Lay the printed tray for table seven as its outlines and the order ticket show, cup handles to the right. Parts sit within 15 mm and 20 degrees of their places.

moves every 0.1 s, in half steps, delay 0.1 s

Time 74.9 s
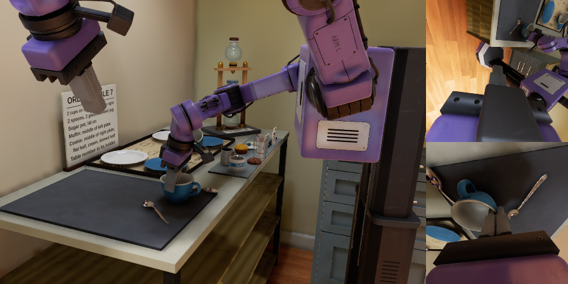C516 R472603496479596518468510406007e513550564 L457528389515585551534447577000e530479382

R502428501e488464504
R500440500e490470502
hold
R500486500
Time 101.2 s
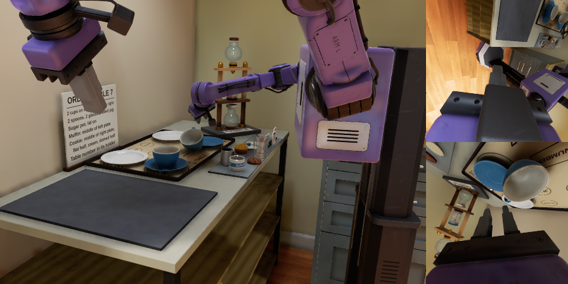C516 R487582629494557582420546462026e564538622 L457528389515585551534447577000e530480382

hold
hold
R502502501
hold
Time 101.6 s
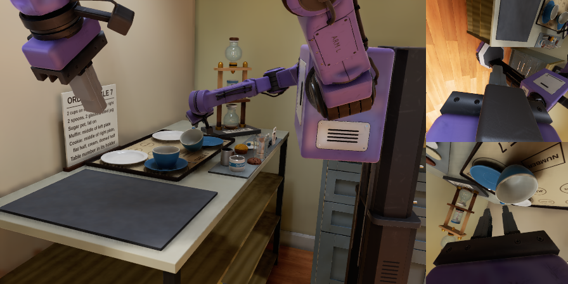C516 R486585626494553585418546465026e561540620 L457528389515585551535447577000e530480382

hold
R500500500
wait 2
R505506515490496502500
R507512529482492506500
R507524540475490507500
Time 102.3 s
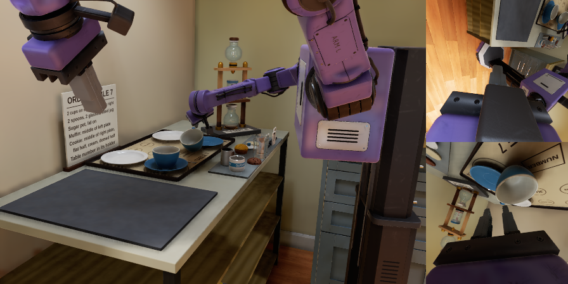C516 R486585626494554584418545465026e561540621 L457528389515585551534447577000e530480382

R505538539475488509500
R503548534477488508500
R501554529482490506500
R501550524488494504500
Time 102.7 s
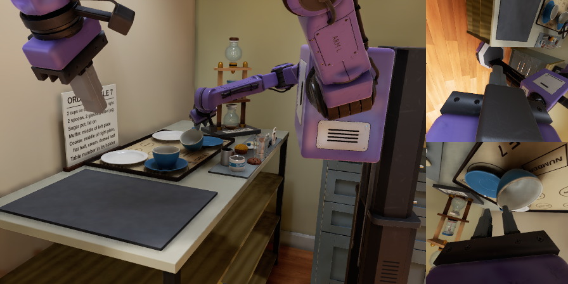C516 R488591633486565575419536454026e571535623 L457528389515585551535447577000e530480382

R500542522493496501500
R502528516496498500500
hold
hold
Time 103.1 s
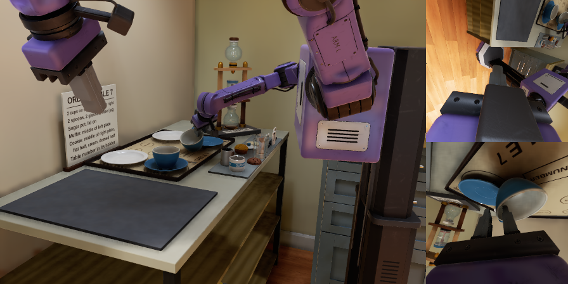C516 R488598636484568572420533450026e572535624 L457528389515585551534447577000e530480382

R500500500500500500474
hold
hold
hold
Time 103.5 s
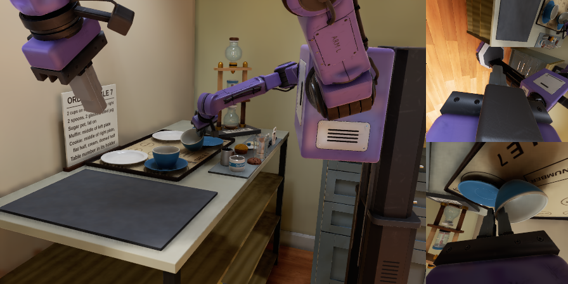C516 R488598636484568571420533450008e572535624 L457528389515585551534447577000e530480382

R502496501
R502482501
R502464501
R500442500
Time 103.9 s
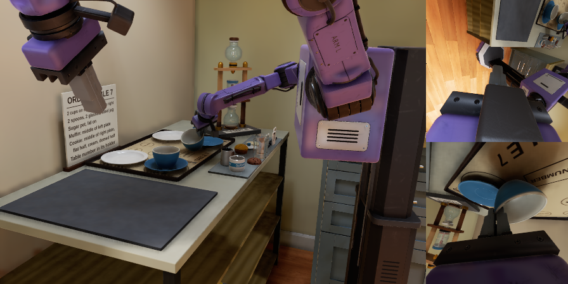C516 R488597636484568571420533450008e573534624 L457528389515585551534447577000e530480382

R499430497
R499440497
hold
hold
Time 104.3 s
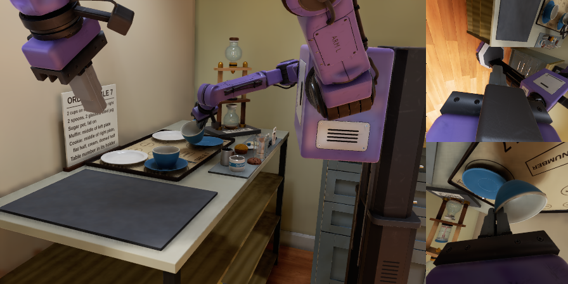C516 R488588636484568571420533450008e574532624 L457528389515585551534447577000e530480382

hold
hold
hold
R501490498497502503500
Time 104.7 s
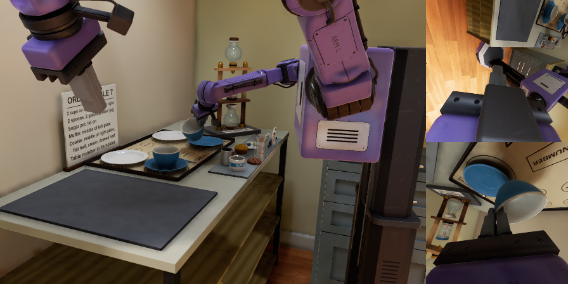C516 R488587636484568571420533450008e574532624 L457528389515585551534447577000e530480382

R502486501494502504500
R513484516484506508500
R526488537473510513500
R541502558464516518500
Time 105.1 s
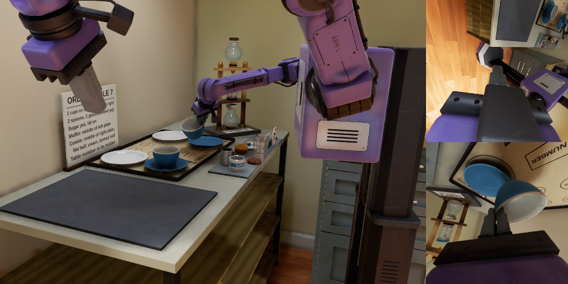C516 R488585637483571568418529450008e575531624 L457528389515585551534447577000e530480382

R548520572459518520500
R552532578460518524500
R551538580460518524500
R550538577465518527500e558462490
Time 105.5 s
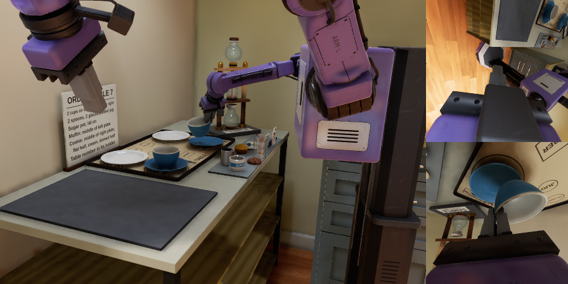C516 R496589648480583553412508454008e586525625 L457528389515585551534447577000e530480382

R544536570468516524500e545466491
R533532551480510518500
R520524530489506511500
R508514512
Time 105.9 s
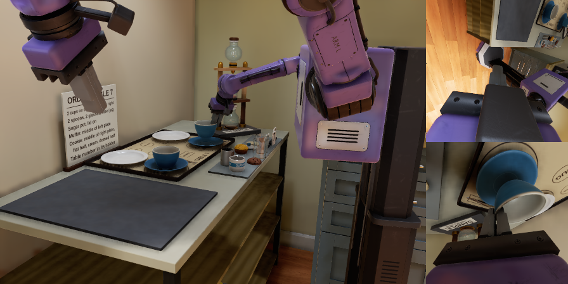C516 R502595659474588540408491461008e595519623 L457528389515585551534447577000e530480382

R503506503
hold
hold
hold
R501514498
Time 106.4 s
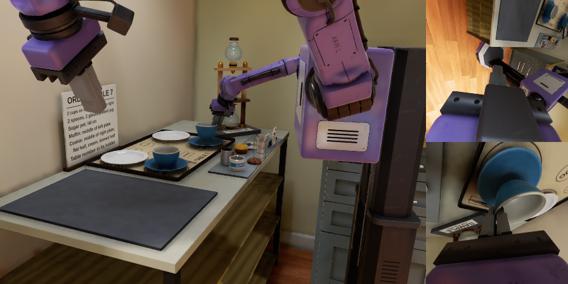C516 R503596660474588540408490462008e595519623 L457528389515585551534447577000e530480382

R501528498
R501536498
R500530500500500500519
R500518500
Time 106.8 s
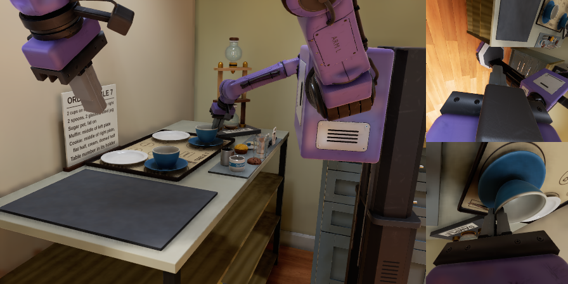C516 R503601660474588540408490462011e594520623 L457528389515585551534447577000e530480382

hold
hold
hold
hold
R503488497
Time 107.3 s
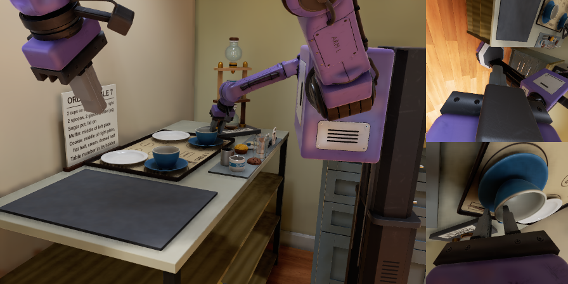C516 R503602660474588540408490462027e593521624 L457528389515585551534447577000e530480382

R507470494501498498500
R512438488502494494500
R518416482505486487500
R526416474508478480500
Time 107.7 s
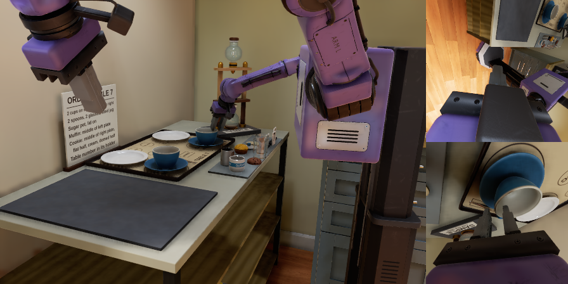C516 R505595658475588540409492459027e597518623 L457528389515585551534447577000e530480382

R530434469510470472500
R532460466512464466500
R532478466511462463500
R530490465511462463500
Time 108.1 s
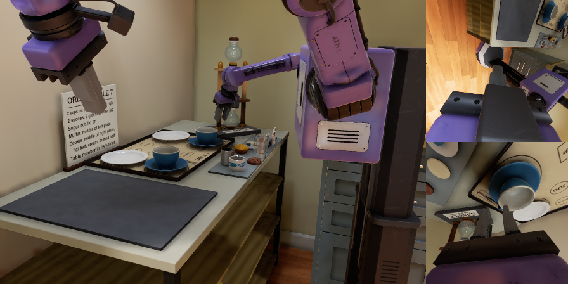C516 R509587653481589541416507446027e600516622 L457528389515585551534447577000e530480382

R532494464508462464540
R533498462506462464540
R533498462506462464540
R531500461506462464516
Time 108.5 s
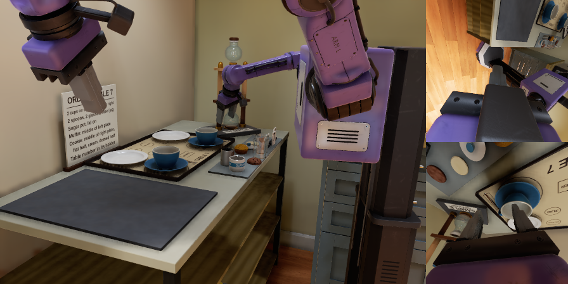C516 R515585647491590543435527429073e601515621 L457528389515585551534447577000e530480382

R531500463506464464500
R532500464505464463500e496492500
R533500462502464464500
R533500462500462463500
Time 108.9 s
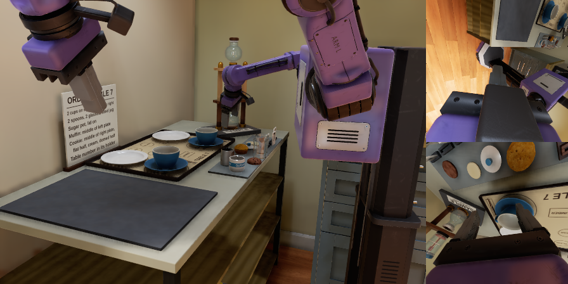C516 R520585641500590544458540419079e601514621 L457528389515585551534447577000e530480382

R533498462500462463500
R531498461500462463500
R531500463500464463500
R531500463498464462500
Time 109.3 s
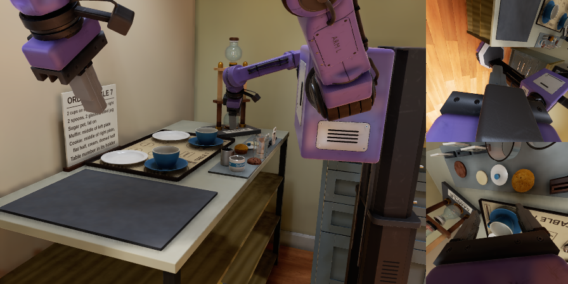C516 R525585635508589545485546413079e600513621 L457528389515585551534447577000e530480382

R532500464496464462500
R533498462496464462500
R533498462495464461500
R533498462494464463500
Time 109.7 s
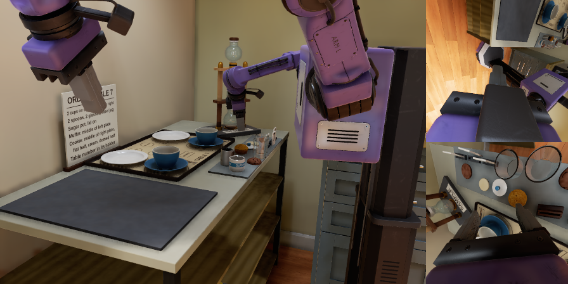C516 R529585629516587546509545411079e599514622 L457528389515585551534447577000e530480382

R531498461494464463500
R531500461492464462500
R531500461492464462500
R531498463490466461500
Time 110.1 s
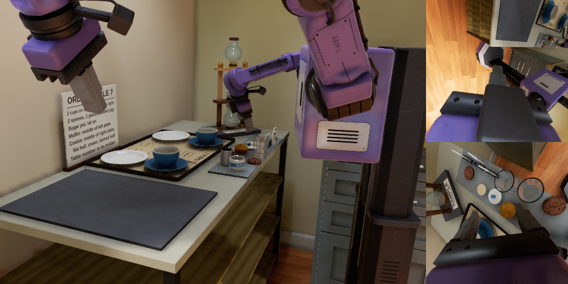C516 R534585623525585547536537414079e598515622 L457528389515585551534447577000e530480382

R532498464490466461500
R533500462488466462500
R534502460488466462500
R536506456486468462500
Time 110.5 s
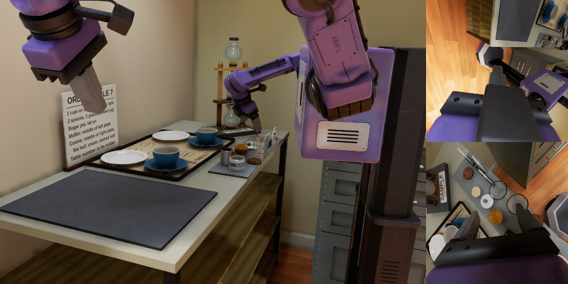C516 R540585616534581548561520423079e595516623 L457528389515585551534447577000e530480382

R536512454488470462500
R531522463489474469500
R522526474492482477500
R512522486495490487500
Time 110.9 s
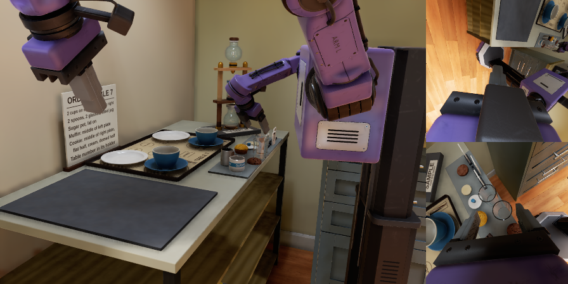C516 R545587610541577549574503433079e591519624 L457528389515585551534447577000e530480382

hold
hold
hold
hold
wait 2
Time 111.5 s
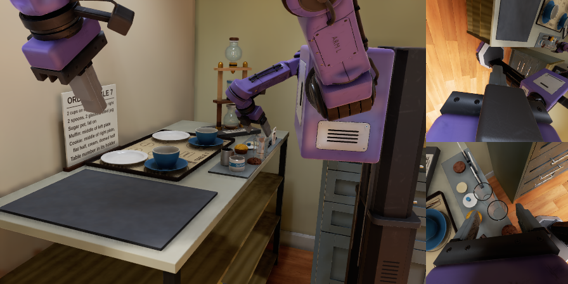C516 R546589609542577548575500434079e590520624 L457528389515585551534447577000e530480382

R507528509
R515554517
R521578522
R520582524
R518572520
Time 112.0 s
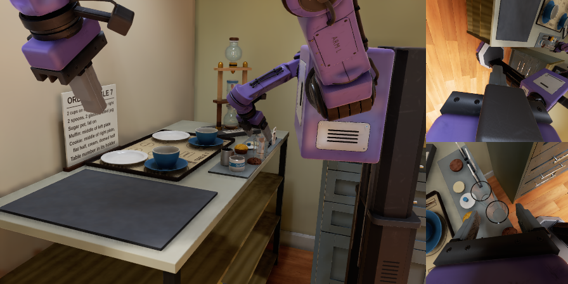C516 R547595611543576548575500434079e591521624 L457528389515585551534447577000e530480382

R514554514
R510532508
hold
hold
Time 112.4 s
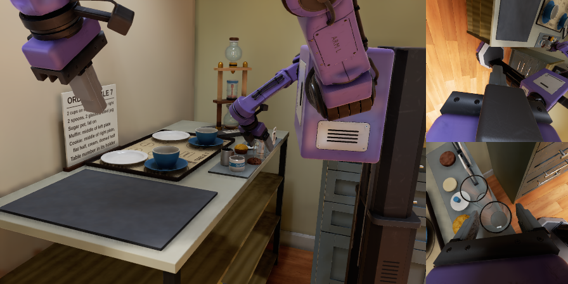C516 R550606614543576548575500434079e590523624 L457528389515585551534447577000e530480382

R500500500500500500473
hold
hold
hold
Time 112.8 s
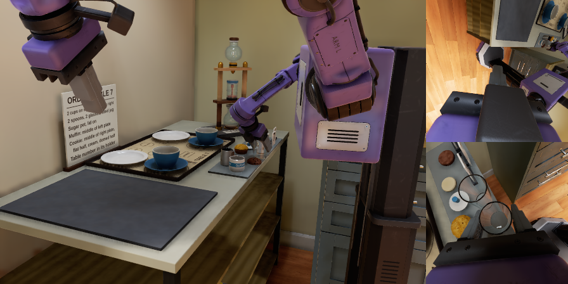C516 R550606614543576548575500434058e590523624 L457528389515585551534447577000e530480382

R500498500
R500484500500500500493
R500466500500500500504
R500442500e515464495
R500430500e524462495
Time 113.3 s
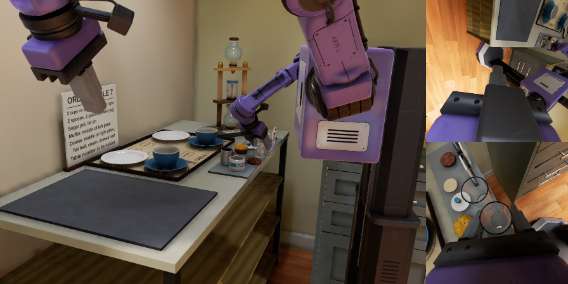C516 R550602614542577548575500434058e592521624 L457528389515585551534447577000e530480382

R500442500e515468495
hold
hold
R500498500
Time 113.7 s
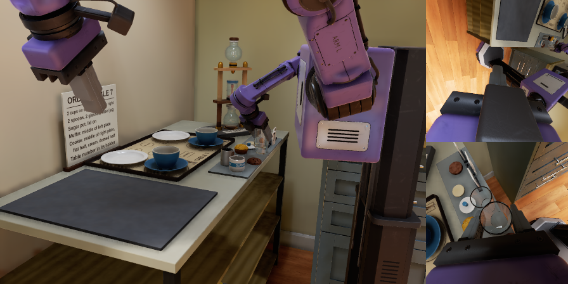C516 R550595614542577548575500434058e593517623 L457528389515585551534447577000e530480382

hold
hold
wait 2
R500492500500496500490
R497482501500494500500
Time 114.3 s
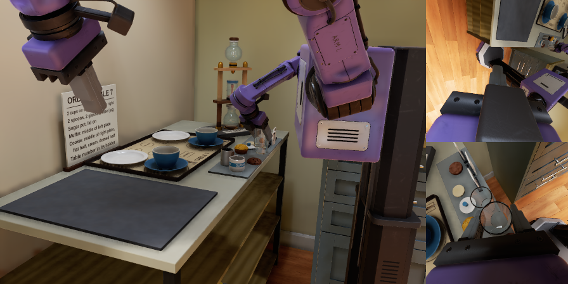C516 R550595614543576548575500434058e593517623 L457528389515585551534447577000e530480382

R486458507500484500500
R467438512500476500500
R430436527500464500500
R393448538500458500500
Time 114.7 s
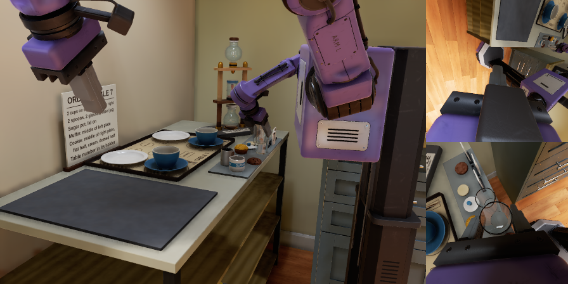C516 R548590615539577551579500439057e595515623 L457528389515585551534447577000e530480382

R365466548500452500500
R353476551500452500500
R348482552502450501500
R347482551502450501500
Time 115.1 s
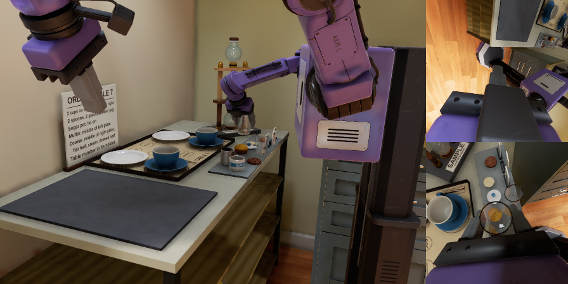C516 R527582622524577559593499463057e587523625 L457528389515585551534447577000e530480382

R347482549501450503500
R347482549501450503500
R347482551501448503500
R345484550501448503500e433542489
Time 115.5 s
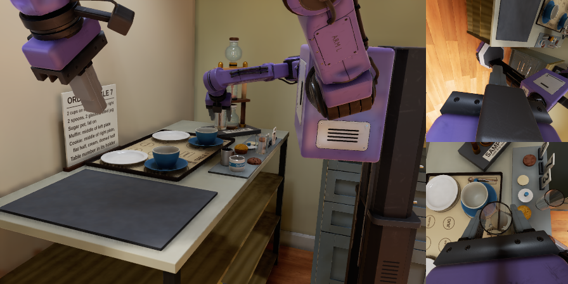C516 R503580631508577563599499489057e576531624 L457528389515585551534447577000e530479382

R346482548501448503500e430540486
R346482546501450503500e427536483
R346482546501450503500e428524481
R346482546501448503500
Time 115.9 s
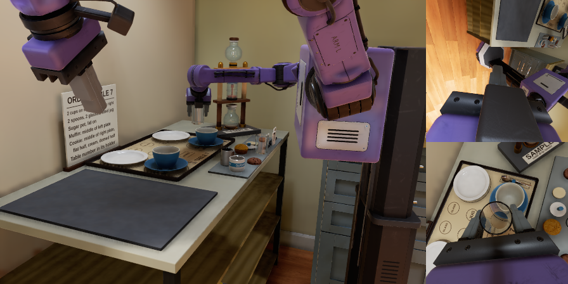C516 R478577639490577563599499516057e564537622 L457528389515585551534447577000e530480382

R346482546501448503500
R346484546501448503500
R349496545501448503500e411512459
R354514543501448503500e410512452
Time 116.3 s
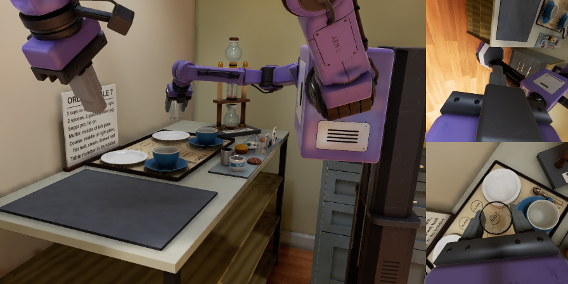C516 R457575645476578558592500539057e554538619 L457528389515585551535447577000e530480382

R370550537503448503500e421518450
R390582530503450503500e428522448
R420604521503456503500e446530454
R442606515503464503500
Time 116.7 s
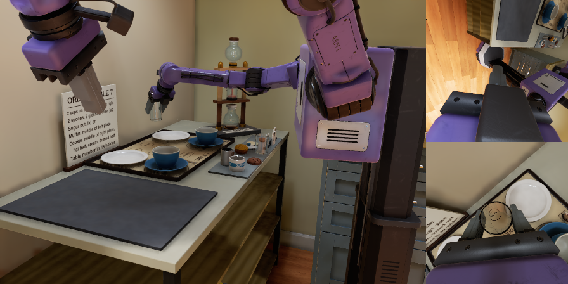C516 R433583652459577548575500566057e538541609 L457528389515585551534447577000e530480382

R466584510502476501500
R481558505
hold
hold
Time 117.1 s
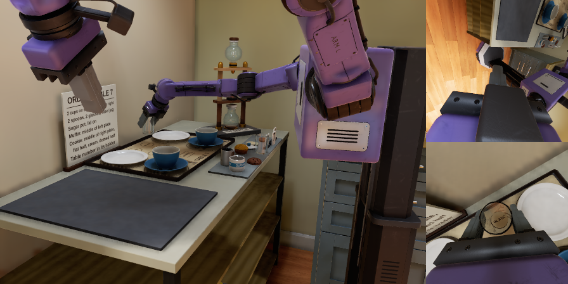C516 R427596654452577542566500575057e533544603 L457528389515585551534447577000e530480382

R500504500
hold
hold
hold
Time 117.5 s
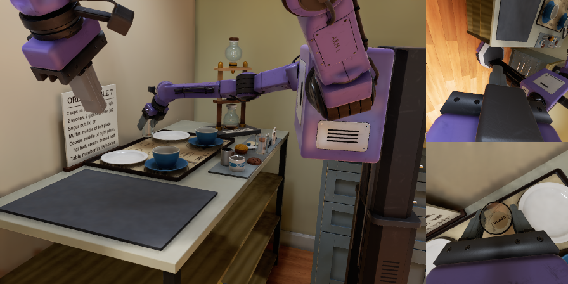C516 R427597654452577542566500575057e532544603 L457528389515585551534447577000e530480382

R500514500
R500530500
R500546500
R500552500
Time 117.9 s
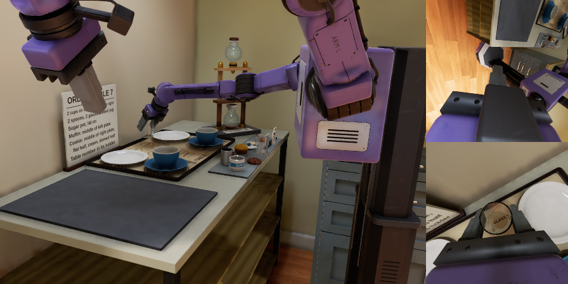C516 R427600654452577542566500575057e531545602 L457528389515585551534447577000e530480382

R502544501
R500530500499500502516
R502514501
hold
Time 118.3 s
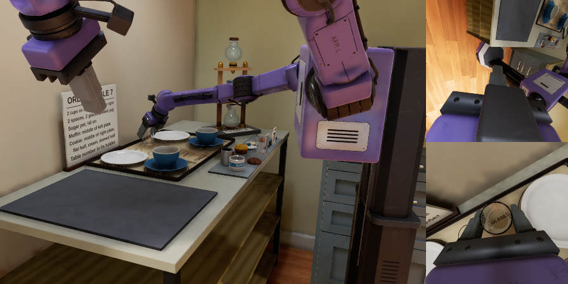C516 R427606654452577542566500575073e530546599 L457528389515585551534447577000e530480382

hold
hold
hold
R503490499
R507476494
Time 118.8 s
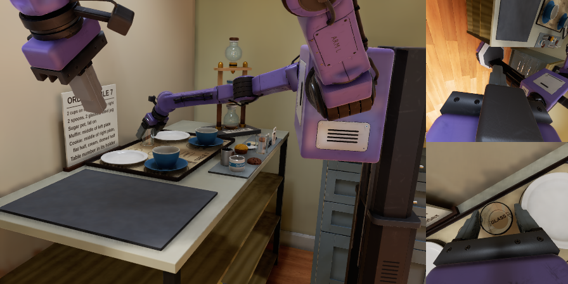C516 R427607654452577542566500575073e530547600 L457528389515585551534447577000e530480382

R516444487500502500500e541494543
R530418480499506497500e557486556
R559410473493518495500e571482564
R588422470488532493500e580480564
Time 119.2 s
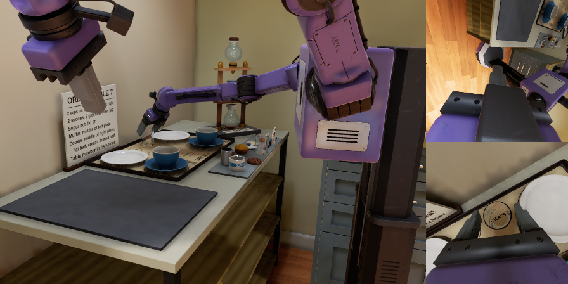C516 R430598652453577543567500574073e538545608 L457528389515585551534447577000e530480382

R613452469487542490500e582482558
R626476472487548490506e579484550
R633494473488550488500e576484542
R636502474489552489500e572482536
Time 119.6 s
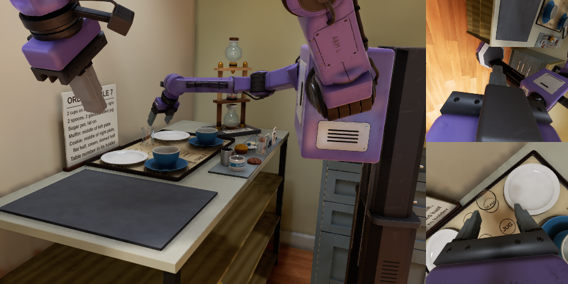C516 R447590647466582546582502558073e551542616 L457528389515584551534447577000e530480382

R636502474491552490500e571480532
R637502473493552491500e566478528
R637502473496554490500
R637502473498554490500
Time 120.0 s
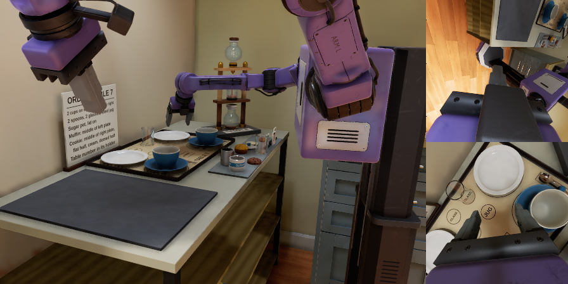C516 R468590642483585550595500533079e563539621 L457528389515585551534447577000e530480382

R637502473500554489500
R636500474504554491500
R637500473506554492500
R637500473508552492500
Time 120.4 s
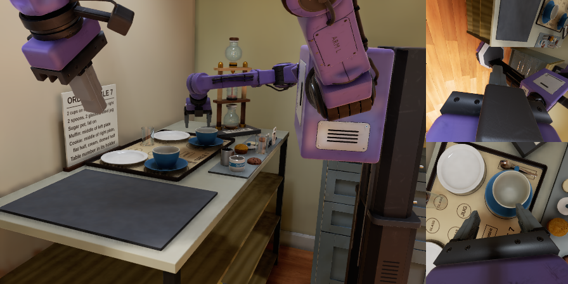C516 R490590638501585552600496504079e572533624 L457528389515585551534447577000e530480382

R637500473509552493500
R637498473512552492500
R637498473516552492500
R637498473518552492500
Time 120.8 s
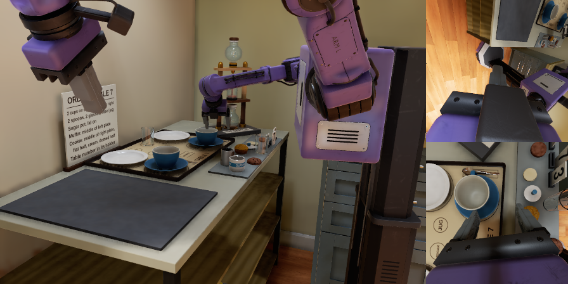C516 R509590634517582554598494479079e579529625 L457528389515585551534447577000e530480382

R636498474520550493500
R634496474522548494500e547464496 Le501500498
R633496473524546495500
R624496474524544495500
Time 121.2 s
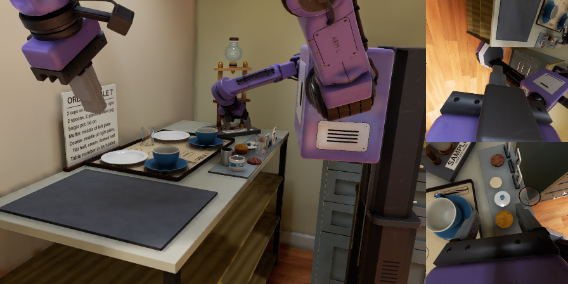C516 R533590629536575556587495451079e590522624 L457528389515585551534447577000e530480382

R597496480521534496500
R568496487515524495500
R537498494508514497500
hold
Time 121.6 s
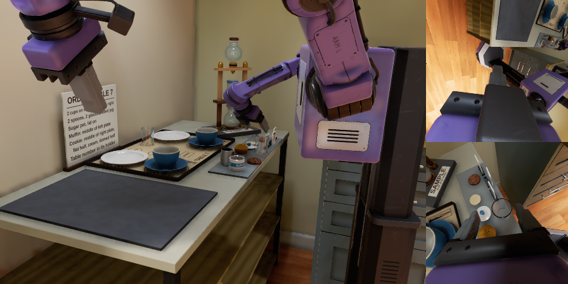C516 R547589626546568556577500436079e593519624 L457528389515585551534447577000e530480382

hold
hold
hold
hold
